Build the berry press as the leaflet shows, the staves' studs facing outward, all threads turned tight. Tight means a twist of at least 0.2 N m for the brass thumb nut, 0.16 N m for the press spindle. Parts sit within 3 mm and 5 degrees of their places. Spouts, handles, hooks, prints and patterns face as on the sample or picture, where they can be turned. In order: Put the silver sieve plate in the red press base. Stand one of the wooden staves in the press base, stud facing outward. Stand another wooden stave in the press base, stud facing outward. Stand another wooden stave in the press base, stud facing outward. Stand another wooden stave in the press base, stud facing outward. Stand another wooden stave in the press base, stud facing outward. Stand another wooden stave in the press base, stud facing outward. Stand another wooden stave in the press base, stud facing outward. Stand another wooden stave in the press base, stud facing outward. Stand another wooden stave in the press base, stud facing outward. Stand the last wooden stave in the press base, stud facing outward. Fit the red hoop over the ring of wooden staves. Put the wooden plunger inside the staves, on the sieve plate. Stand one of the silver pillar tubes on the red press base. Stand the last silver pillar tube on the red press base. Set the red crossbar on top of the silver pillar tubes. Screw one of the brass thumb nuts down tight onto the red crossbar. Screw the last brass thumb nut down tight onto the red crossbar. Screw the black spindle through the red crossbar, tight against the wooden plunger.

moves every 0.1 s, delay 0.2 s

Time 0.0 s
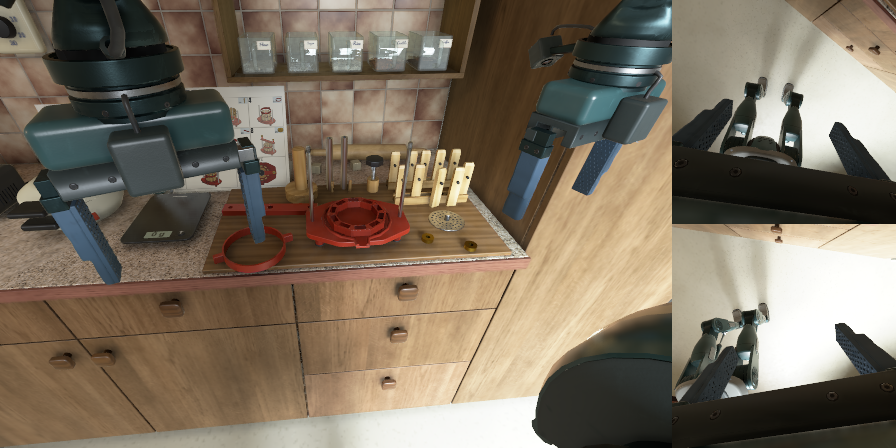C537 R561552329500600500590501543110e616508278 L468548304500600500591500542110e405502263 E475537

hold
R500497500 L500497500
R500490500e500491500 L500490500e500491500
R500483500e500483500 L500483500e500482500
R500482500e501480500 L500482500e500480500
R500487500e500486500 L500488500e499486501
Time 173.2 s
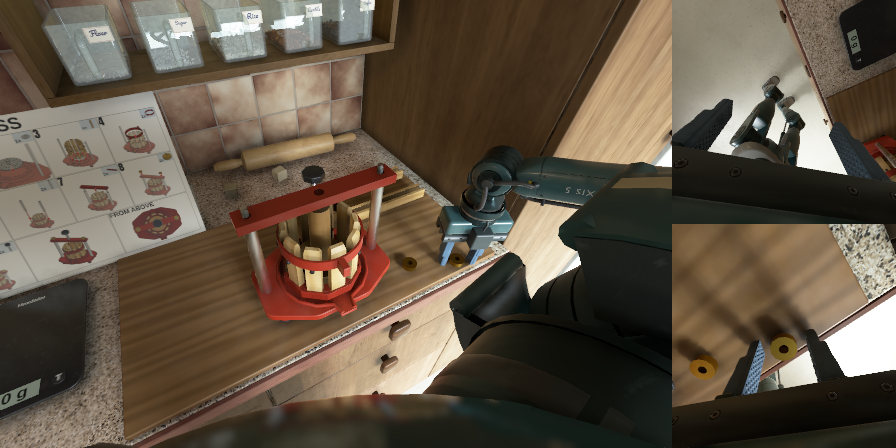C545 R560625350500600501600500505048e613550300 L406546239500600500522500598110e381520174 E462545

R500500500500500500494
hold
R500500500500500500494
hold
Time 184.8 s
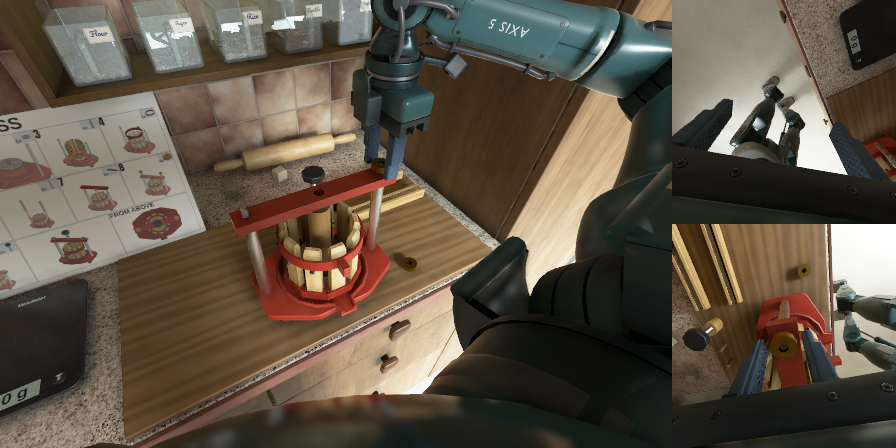C545 R516571352500600502567501426040e588531332 L406546239500600500522500598110e381520174 E462545

R500500500501443499500
R501500500500444500500
R500500500500444500500
R500500500501444499500e500500500
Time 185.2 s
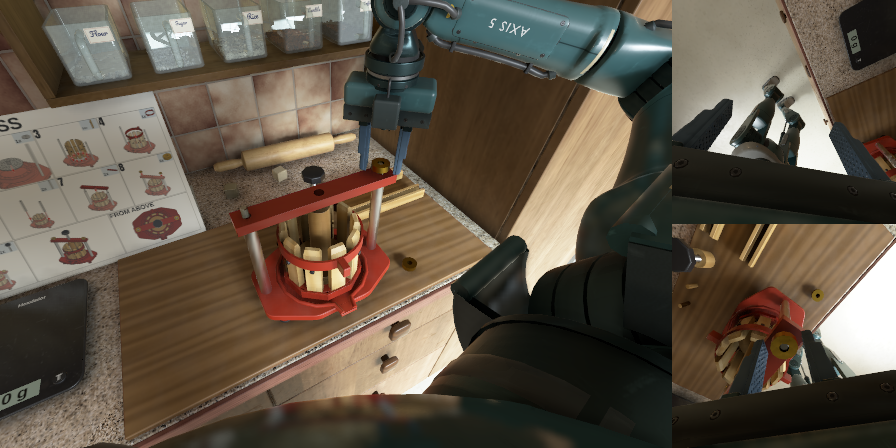C545 R516571352501600502600499499040e588532332 L406546239500600500522500598110e381520174 E462545

R500500500501443499500
R500500500501448499500
R500500500500455499500
R500500500500469500500
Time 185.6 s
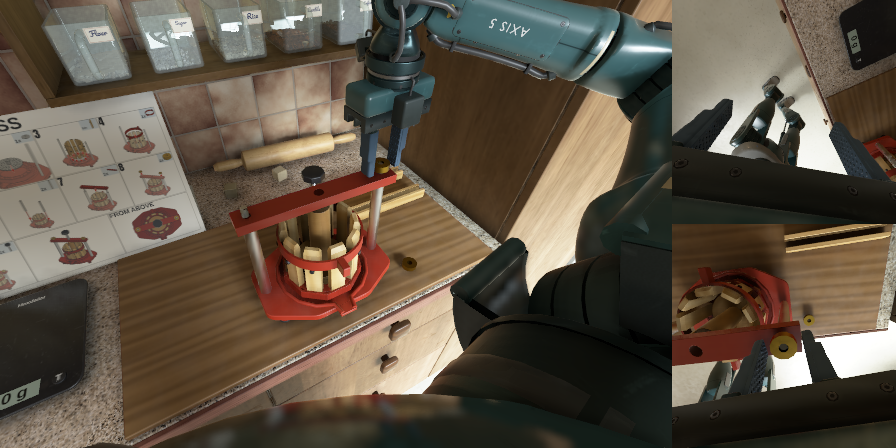C545 R517571352501600501570499572040e588532333 L406546239500600500522500598110e381520174 E462545

R500500500500485500500
hold
hold
R500500500500501500495
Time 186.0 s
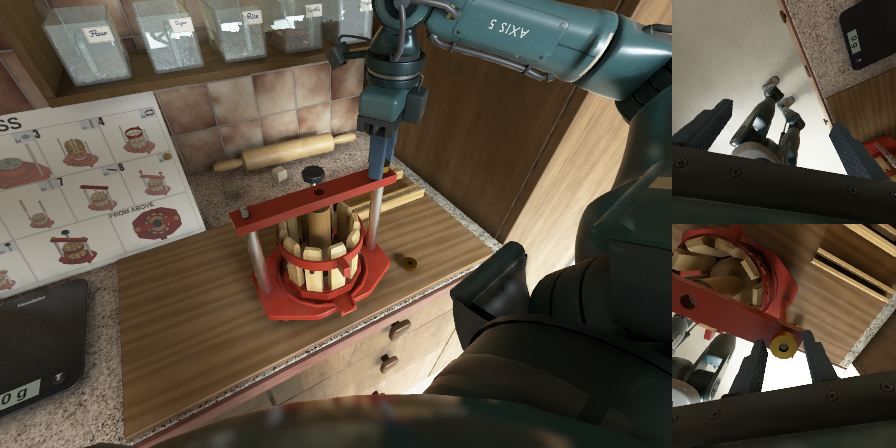C545 R517571352501600501539499592040e588533333 L406546239500600500522500598110e381520174 E462545

hold
hold
R500500500500500500495
hold
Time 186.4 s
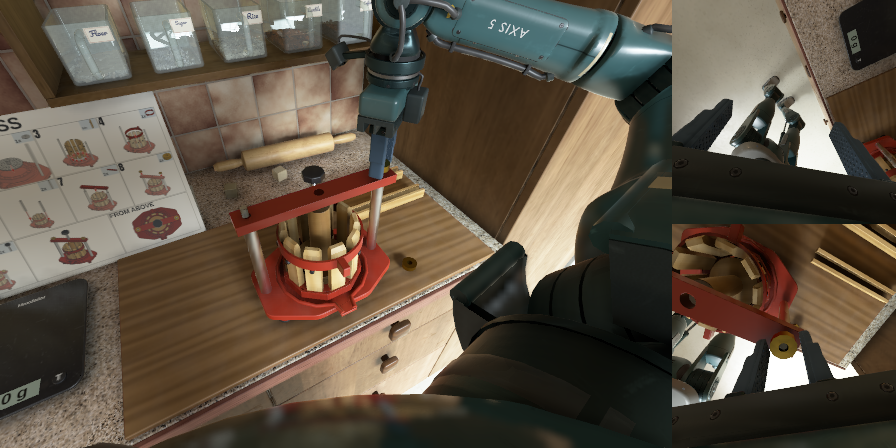C545 R517571352501600501540499592035e588533333 L406546239500600500522500598110e381520174 E462545

R500500500500500500495
hold
R500500500500500500495
hold
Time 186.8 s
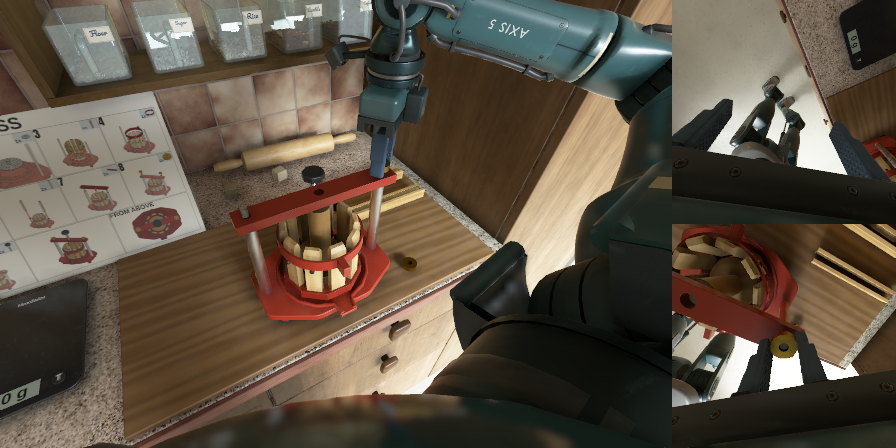C545 R517571352501600501539499592027e588533333 L406546239500600500522500598110e381520174 E462545

hold
R500500500500508500500e500495499
R500500500500522500500
R500500500500537501500
R500500501499548501500
R500500501499554501500
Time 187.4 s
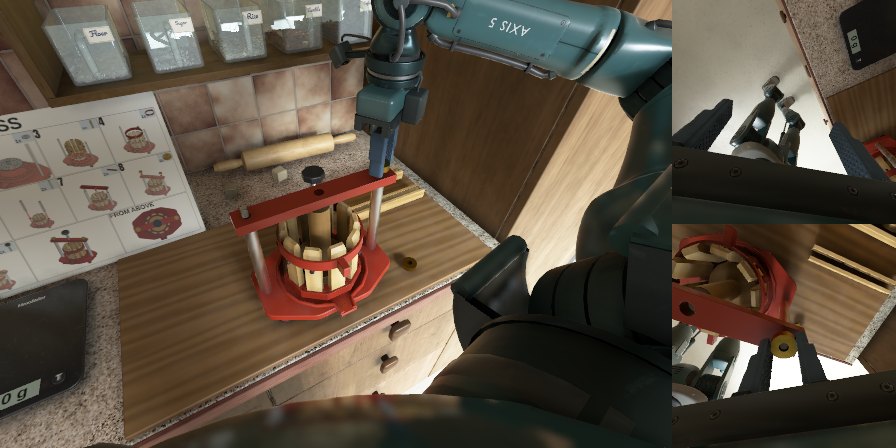C545 R517571352501600502558498582027e588531332 L406546239500600500522500598110e381520174 E462545

R500500501499556501500
R500500501499556501500
R500500501499556501500
R500500501500557501500e501497499
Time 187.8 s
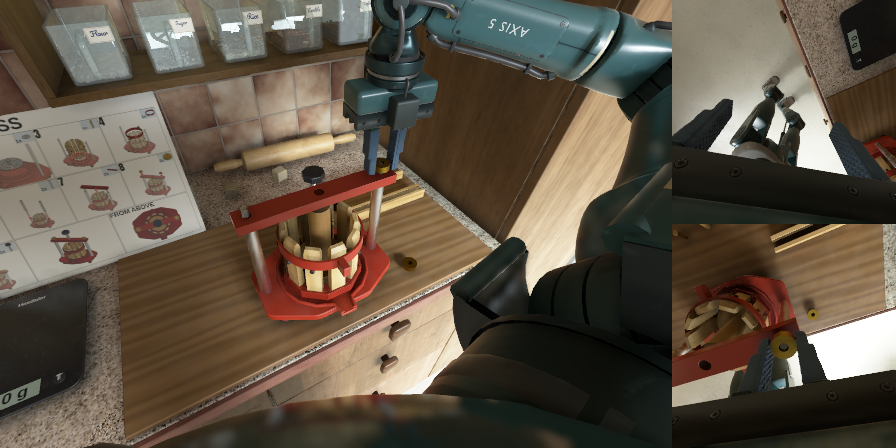C545 R517571352501600501598499518027e588532333 L406546239500600500522500598110e381520174 E462545

R500500501500557501500
R500500501500557501500
R500500501500557501500
R500500501500556501500
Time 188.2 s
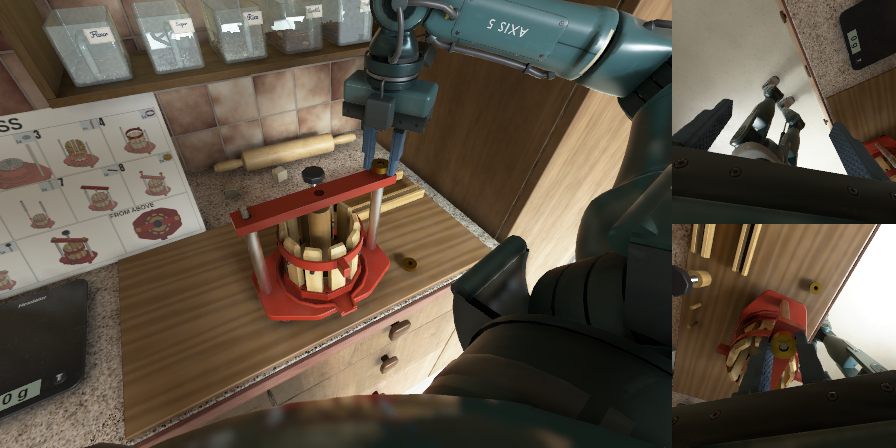C545 R516572352501600501581500441027e588531333 L406546239500600500522500598110e381520174 E462545

R500500500500556501500e503498498
R500500500500556502500
R500500500500557501500
R500500500500557501505
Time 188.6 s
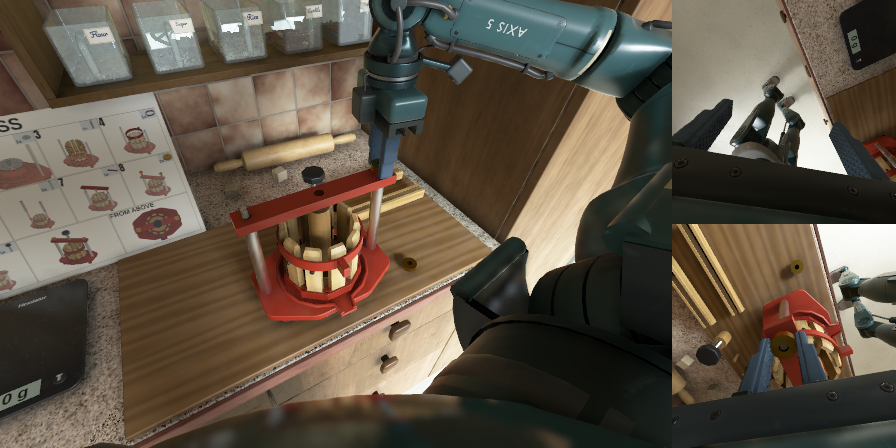C545 R516571352501600501512501401027e588531332 L406546239500600500522500598110e381520174 E462545

R500500500500557501500
R500500500499556501500e501499499
R500500500499556500500
R500500500499556500500
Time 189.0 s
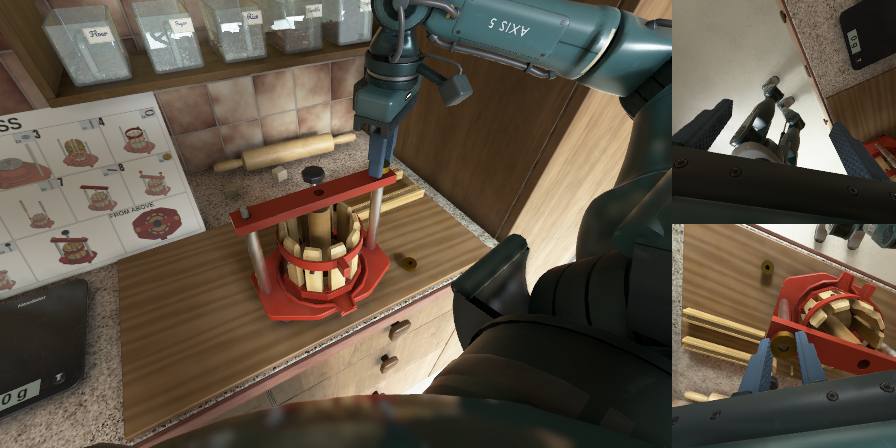C545 R516571352500600502436501424026e588531332 L406546239500600500522500598110e381520174 E462545

R500500500499557501500
R500500500499557501500e501498499
R500501500499557501500
R500501500499556501500
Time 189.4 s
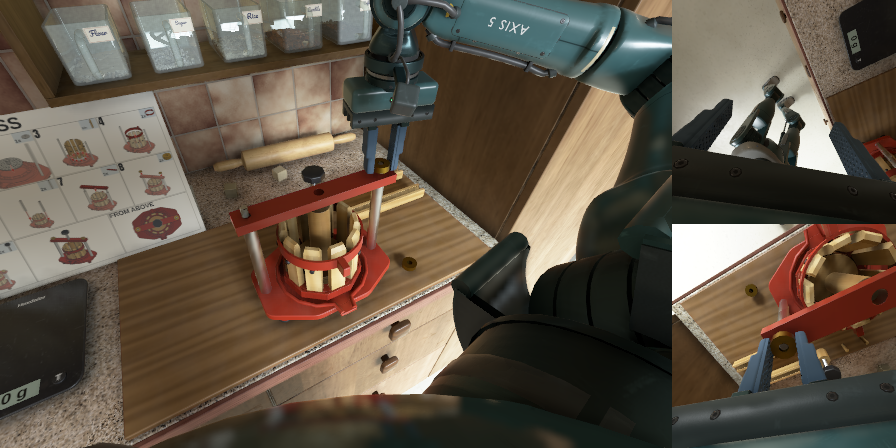C545 R516571353501600502400501494026e588530332 L406546239500600500522500598110e381520174 E462545

R500501500500556501500
R500501500500556501500e501499499
R500501500500557502500
R499501500500553502500
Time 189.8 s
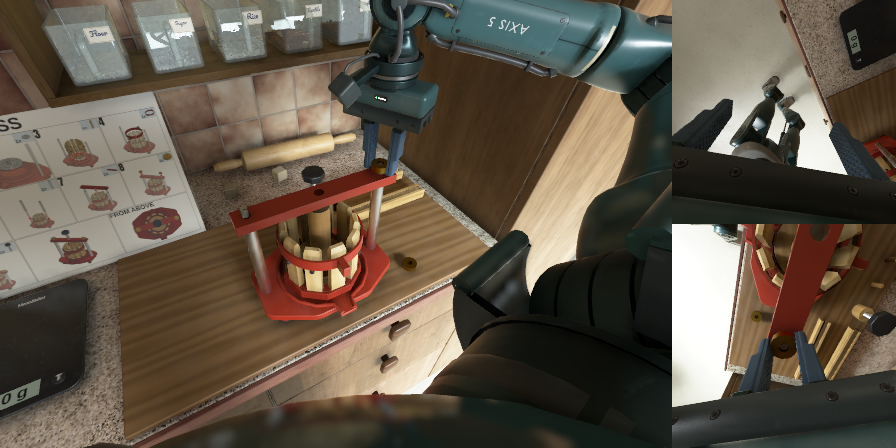C545 R517571353501600501427500569026e588530332 L406546239500600500522500598110e381520174 E462545

R499500500500545502500
R499500500500531501500
R499500500500515501500
hold
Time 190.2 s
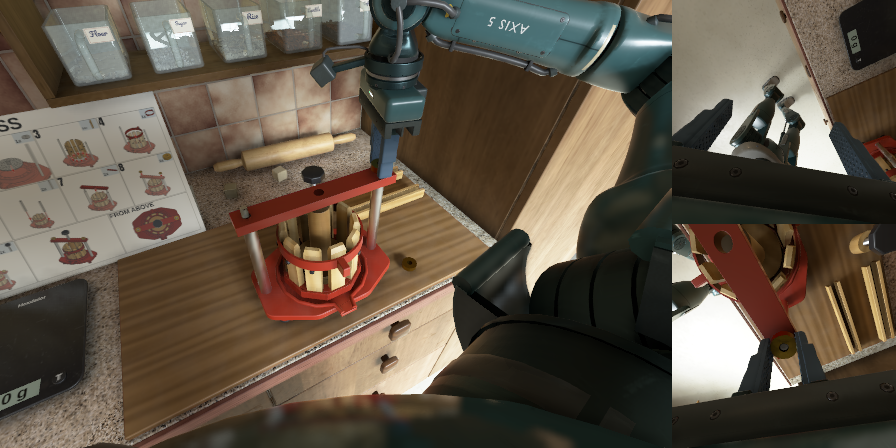C545 R517572352501600501489499599026e588530332 L406546239500600500522500598110e381520174 E462545

hold
R499500500500500501514
hold
hold
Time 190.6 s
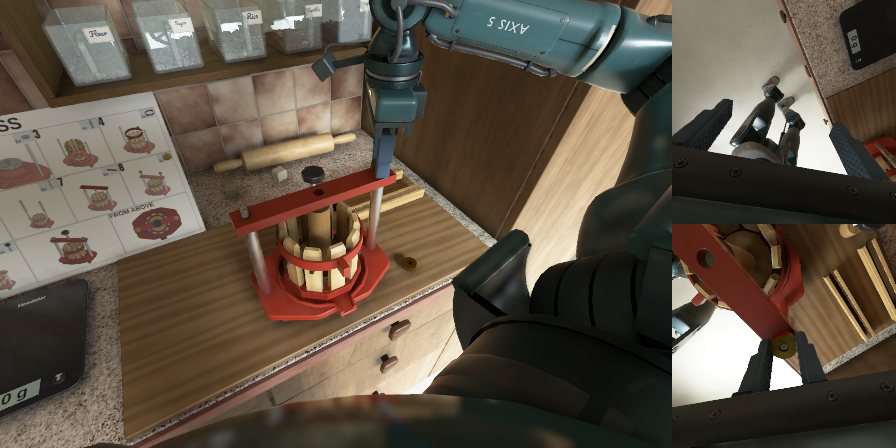C545 R517572352501600501497499600026e588530332 L406546239500600500522500598110e381520174 E462545

hold
R501500500500499500500
R501500500500498500500
R500500500500495500500
